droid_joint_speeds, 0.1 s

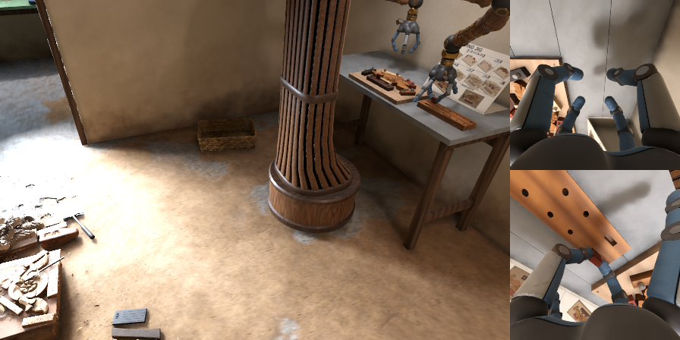R joints 63 87 -133 121 61 -56 -23, 472 -327 56, 0 0 -100, -2 100 0, 20, tips 0 -18 178, 139 0 163, 0 21 178, -139 0 163. L joints 44 71 -99 95 70 -83 -80, 687 193 142, 0 0 -100, 70 71 0, 67, tips 0 43 179, 43 0 179, 0 -44 179, -44 0 179. Torso joints 463. Base. Camera -1059 -1568 808, 31 75 -58, 93 -37 1

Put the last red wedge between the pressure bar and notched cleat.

[0.01, 0.02, 0.01, 0.01, 0.02, 0.00, -0.01, 0.98, 0.000, -0.009, 0.010, -0.043, 0.000, 0.030, 0.000, 0.000, 0.000, 0.029, 0.000, 0.022, 0.00, 0.00, 0.00, 0.00, 0.00, 0.00, 0.00, 0.66, 0.000, 0.000, 0.000, 0.000, 0.000, 0.000, 0.000, 0.000, 0.000, 0.000, 0.000, 0.000, 0.000, 0.000, 0.000, 0.00]
